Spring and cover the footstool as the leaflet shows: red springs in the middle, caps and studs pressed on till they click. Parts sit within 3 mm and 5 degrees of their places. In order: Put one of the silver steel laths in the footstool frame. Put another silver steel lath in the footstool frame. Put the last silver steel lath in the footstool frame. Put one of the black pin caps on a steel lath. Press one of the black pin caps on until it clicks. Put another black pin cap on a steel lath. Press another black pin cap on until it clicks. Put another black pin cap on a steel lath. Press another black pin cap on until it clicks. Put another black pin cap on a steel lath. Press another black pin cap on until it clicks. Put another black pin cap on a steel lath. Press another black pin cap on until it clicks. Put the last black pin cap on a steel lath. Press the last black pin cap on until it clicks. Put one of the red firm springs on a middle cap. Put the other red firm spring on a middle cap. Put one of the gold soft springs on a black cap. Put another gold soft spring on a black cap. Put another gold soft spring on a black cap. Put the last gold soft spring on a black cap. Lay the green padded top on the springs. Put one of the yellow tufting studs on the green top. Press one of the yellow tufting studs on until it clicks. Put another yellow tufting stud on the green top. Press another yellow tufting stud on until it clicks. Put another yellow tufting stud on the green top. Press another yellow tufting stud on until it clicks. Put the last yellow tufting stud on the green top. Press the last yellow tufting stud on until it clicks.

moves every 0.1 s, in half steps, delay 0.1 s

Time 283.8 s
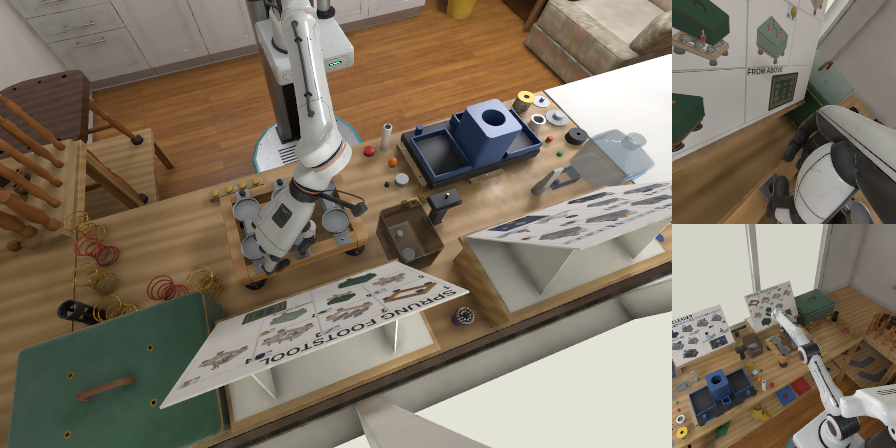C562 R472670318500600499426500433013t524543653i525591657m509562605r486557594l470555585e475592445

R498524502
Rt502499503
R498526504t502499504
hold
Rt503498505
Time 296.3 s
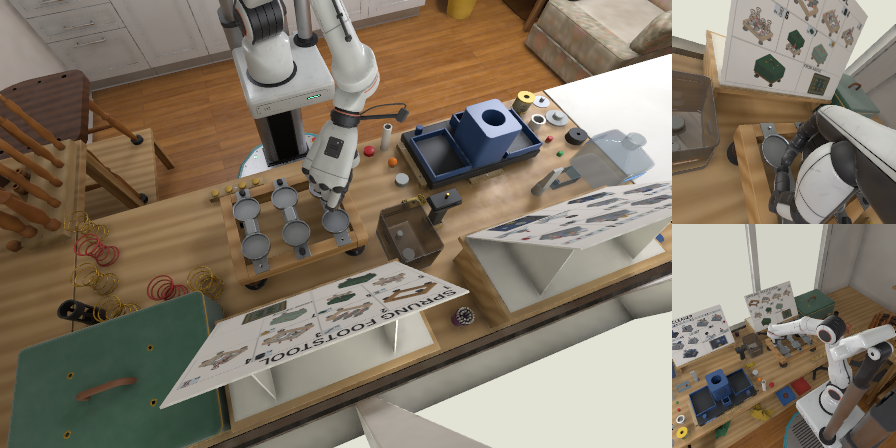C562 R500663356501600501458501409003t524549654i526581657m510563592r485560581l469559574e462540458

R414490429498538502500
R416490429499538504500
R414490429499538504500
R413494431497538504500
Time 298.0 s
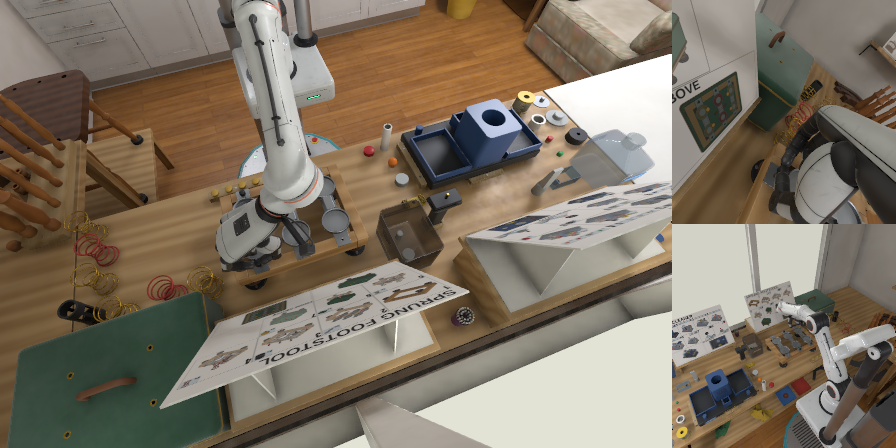C562 R450669314500600500405500468003t524549654i526581657m510564592r485560581l469559574e459564421

R502500502
hold
hold
hold
R499502504
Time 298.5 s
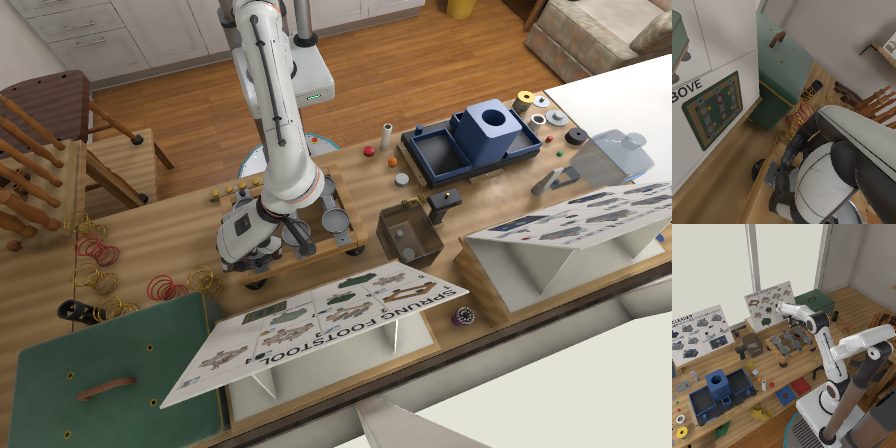C562 R451669314500600500405500468003t524549654i526581656m510564592r485560581l469559574e459564421

R501506504
R502510502
R500510502
R500510502
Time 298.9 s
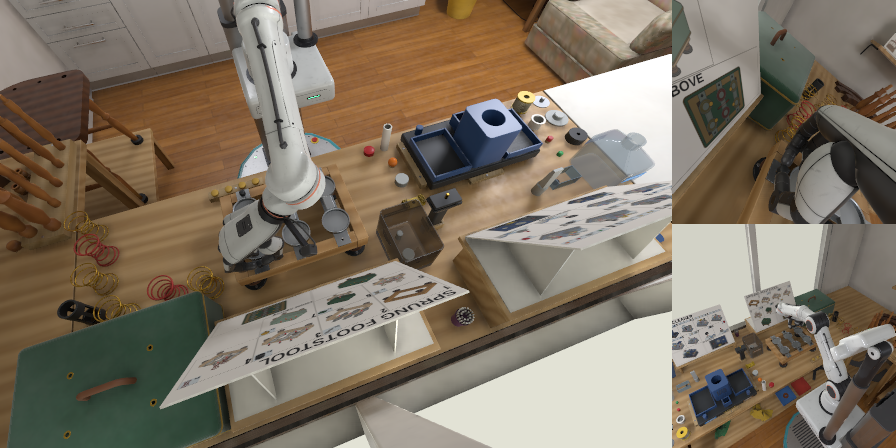C562 R451671314500600501405500468003t524549654i526581656m510564592r485560581l469559574e459564421

R500508502
R500504502
hold
hold
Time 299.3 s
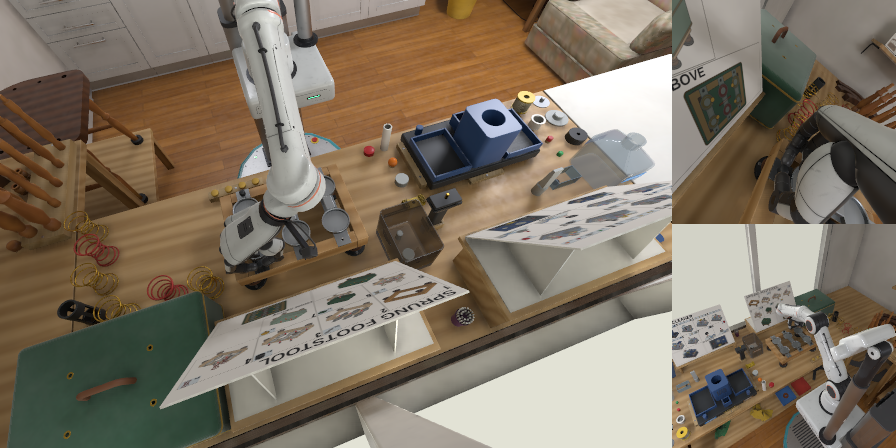C562 R451673314500600500405500468003t524549654i526581656m510564592r485560581l469559574e459565420

Rt500502500i500498499
Rt499500500i500499500
Rt500499500i500501500
Rt500498500i500502500
Rt500498500i500502500
Rt500497500i500503500
Rt500495500i499508500m500499505r500498503l500499502
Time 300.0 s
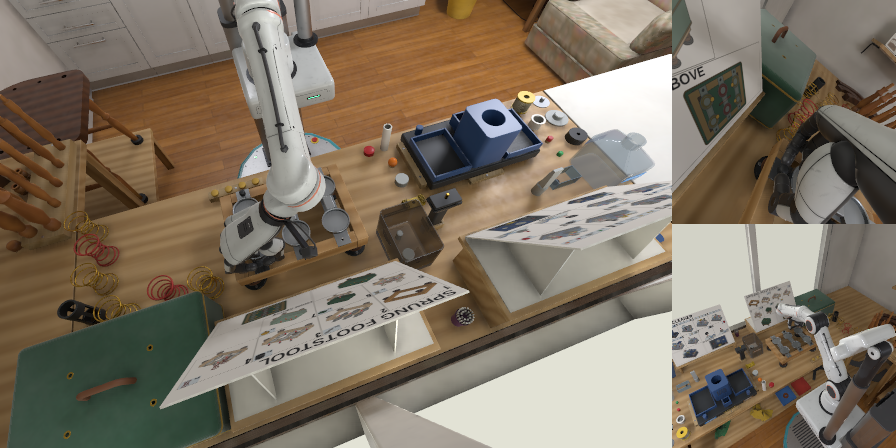C562 R451673314500600501405500468005t524547655i526583656m510564592r485560581l469559574e459565420

Rm499499508r500498506
Rt500498500m499499510r500499505l501498508
Rm500499508r500500503
Rr500500503l500500504
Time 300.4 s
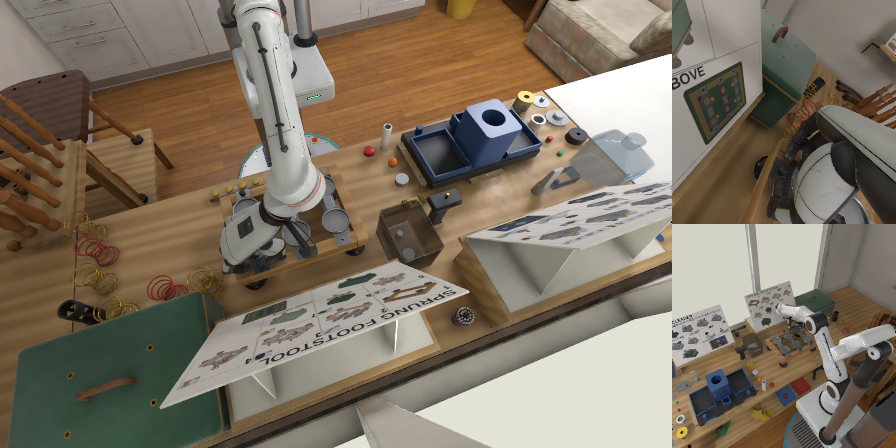C562 R451673314500600500405500468013t524542655i525591656m509562600r486558587l469557578e459565420

Rr500500503l500500503
Rm500501501r500500503
Rr500500503
Rr500500503l501499501
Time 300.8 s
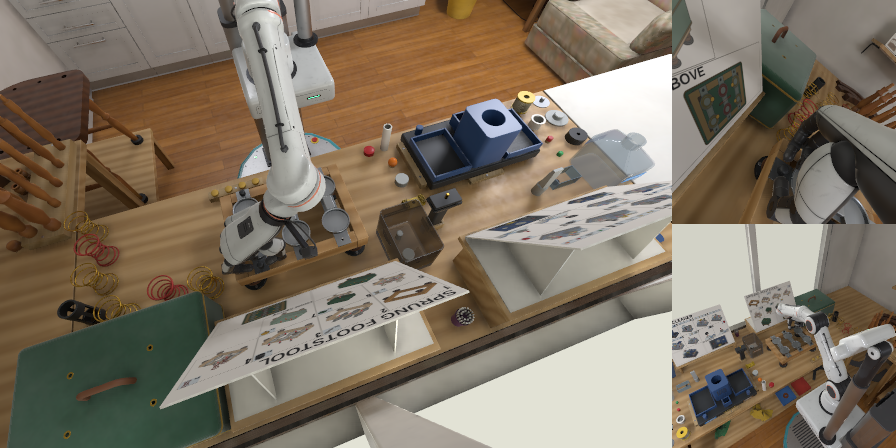C562 R451673314500600500405500468013t524542655i525591656m509561604r486558590l469556583e459565420

hold
R500492502
R500478502
R494474499
R482484497
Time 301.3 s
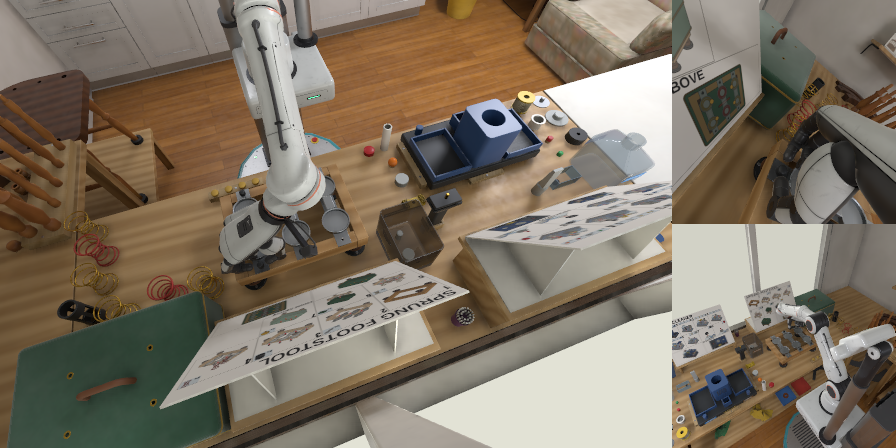C562 R451672314500600500405500468014t524542655i525591656m509562605r486557593l470555585e459564421

R474494495
R475498493498500500500
R481500494
hold
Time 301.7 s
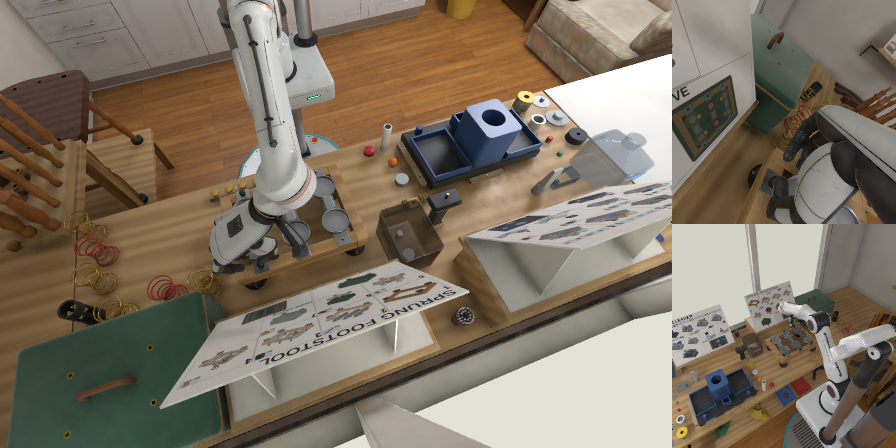C562 R447669312500600500405500468014t524542655i525591656m509562605r486557593l470555585e457564421

R498498502
hold
hold
R500502502
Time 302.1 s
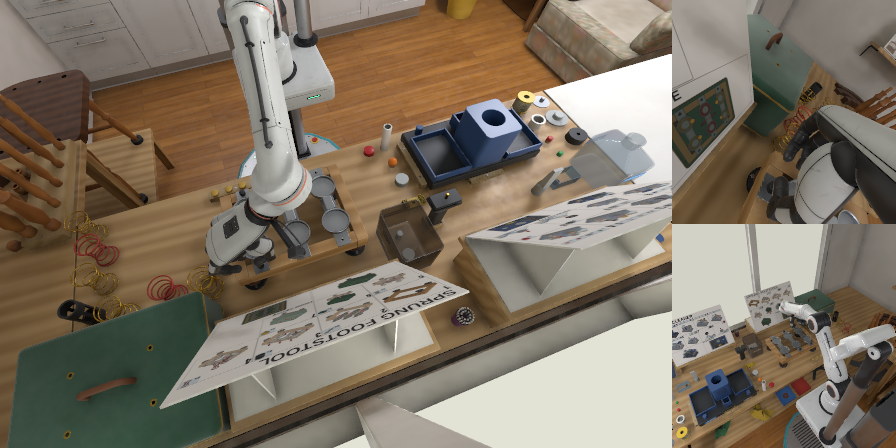C562 R445669312500600500405500468014t524542655i525591656m509562605r486557593l470555585e457564421

R500512500
R502518500
R500524502
R499524504t502499502
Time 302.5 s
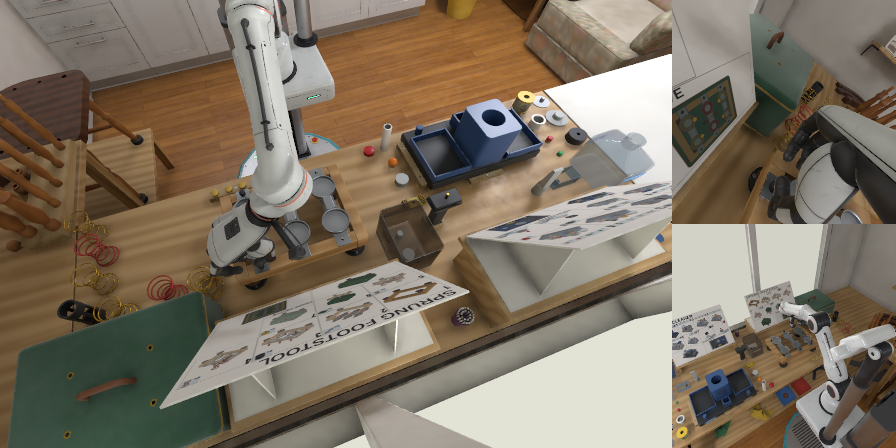C562 R446670312500600499405500468012t523543653i525591656m509562605r486557593l470555585e457564420

R497522504
Rt503498504
Rt504497505
R495522503
Rt505497506
